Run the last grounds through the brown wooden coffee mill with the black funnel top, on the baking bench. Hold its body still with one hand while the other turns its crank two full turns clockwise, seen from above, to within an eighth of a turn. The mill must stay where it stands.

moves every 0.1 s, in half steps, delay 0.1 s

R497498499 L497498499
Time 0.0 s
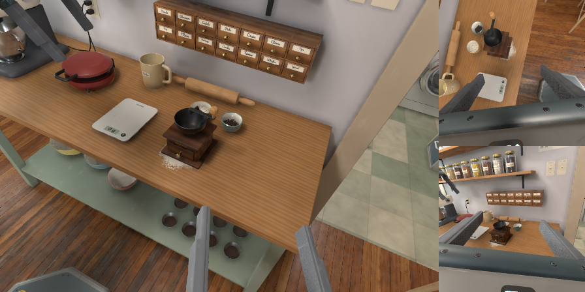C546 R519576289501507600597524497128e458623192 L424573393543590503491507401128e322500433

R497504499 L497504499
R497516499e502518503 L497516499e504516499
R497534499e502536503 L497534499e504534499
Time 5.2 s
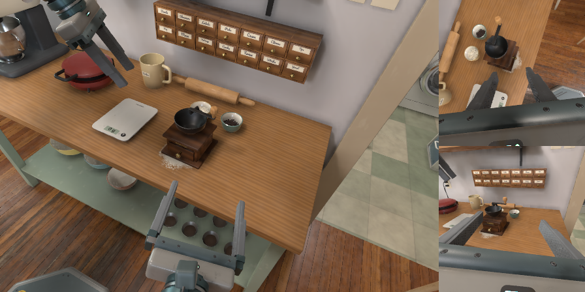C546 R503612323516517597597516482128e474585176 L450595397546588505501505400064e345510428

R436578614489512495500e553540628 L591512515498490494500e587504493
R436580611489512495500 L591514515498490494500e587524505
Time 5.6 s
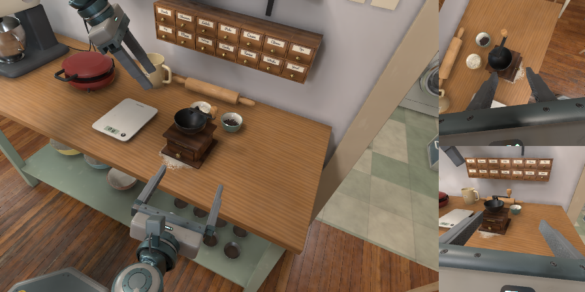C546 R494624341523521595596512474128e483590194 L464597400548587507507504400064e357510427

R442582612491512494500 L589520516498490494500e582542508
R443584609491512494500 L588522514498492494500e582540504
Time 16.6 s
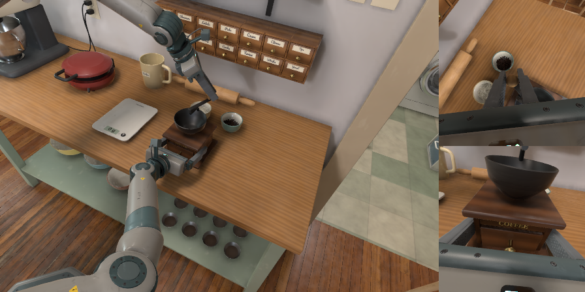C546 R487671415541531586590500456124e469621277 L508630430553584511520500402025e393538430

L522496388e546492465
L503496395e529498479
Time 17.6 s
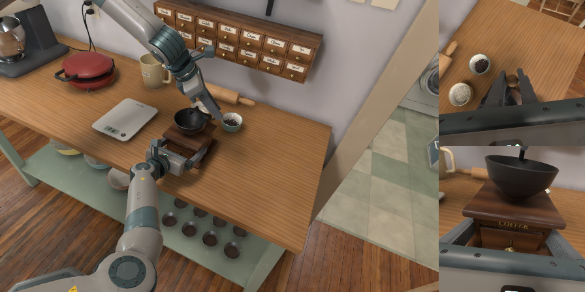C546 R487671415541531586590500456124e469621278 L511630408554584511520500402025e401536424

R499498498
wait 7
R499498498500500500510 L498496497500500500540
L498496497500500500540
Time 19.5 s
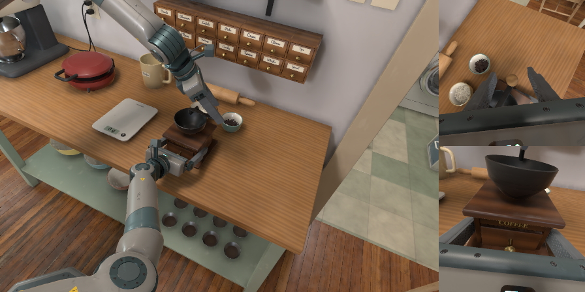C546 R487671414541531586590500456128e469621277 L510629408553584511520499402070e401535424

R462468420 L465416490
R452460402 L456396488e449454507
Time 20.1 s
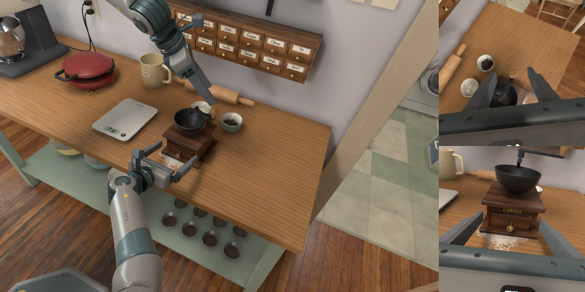C546 R478664396542531585590500456128e477619261 L502609406554584511520500402070e389525425

R462448424 L466412491e464470500
R473458444 L474432493
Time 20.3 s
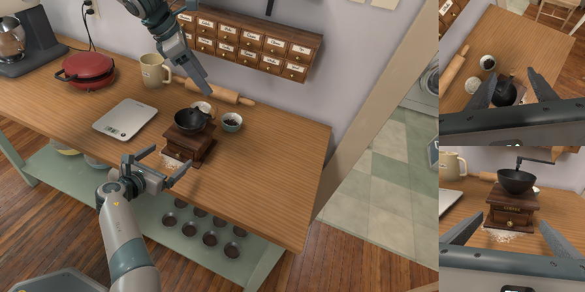C546 R474660388542531585590500456128e480617255 L499600405554584511520500402070e385521425

R483472466 L484458494
R492484481
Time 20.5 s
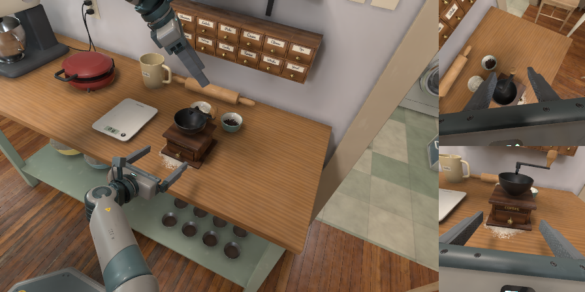C546 R471656383541531586590500457128e481615252 L497594405554584511520499402070e382519425

hold
L498496497
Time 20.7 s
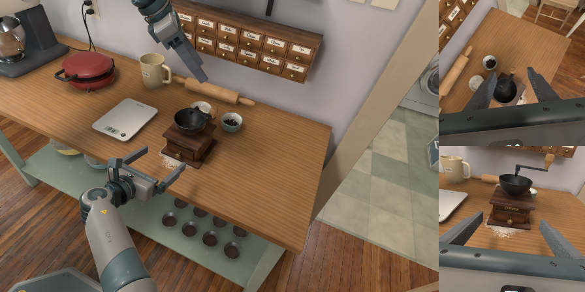C546 R471655381541531586590500456128e482614251 L496592405554584511520500402070e381518425

hold
hold
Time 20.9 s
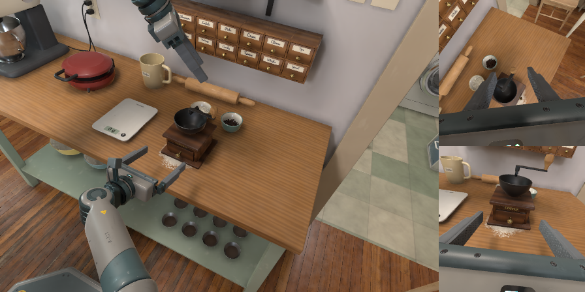C546 R471654381541531586590500456128e482614250 L496592405554584511520499402070e381518425

hold
hold
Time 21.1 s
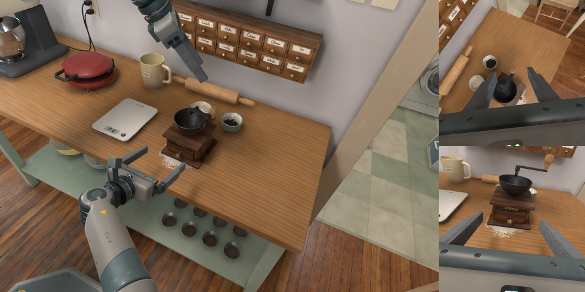C546 R471654381541531586590500456128e482614250 L496592405553584511520499402070e381518425

hold
hold
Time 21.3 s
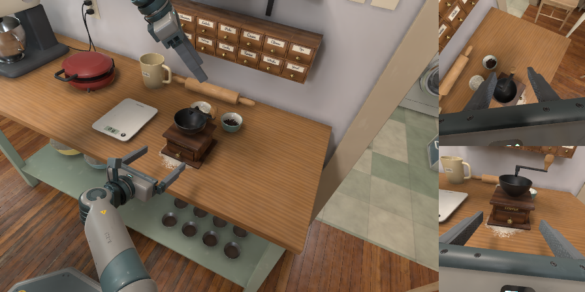C546 R471654381541531586590500456128e482614250 L496592405554584511520500402070e381518425

hold
hold
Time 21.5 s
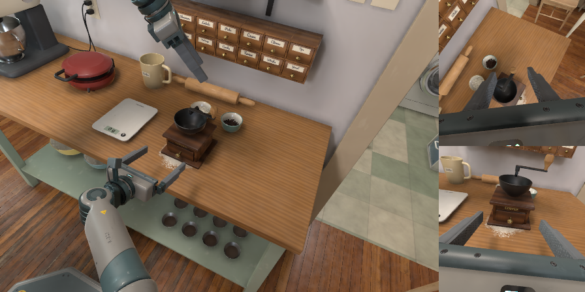C546 R471654381541531586590500456128e482614250 L496592405553584511520499402070e381518425

done
